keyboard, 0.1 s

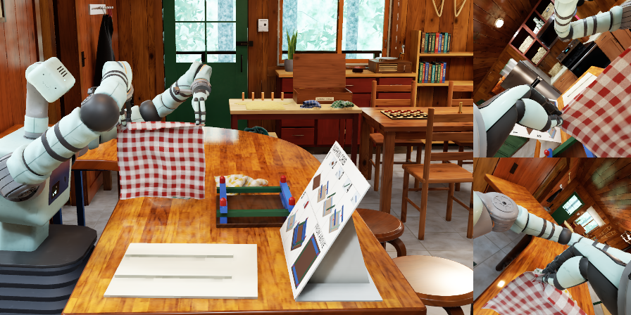R -344 345 1816, 0 99 17, 3 -17 98, 0, tips 12 33 104, 18 40 105, 3 40 105. L -114 346 1812, 5 93 -37, -12 37 92, 0, tips 13 -32 105, 18 -42 105, 3 -36 104. Base. Camera 1626, 0 24 97, 100 0 0

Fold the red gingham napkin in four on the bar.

L> a1 s1
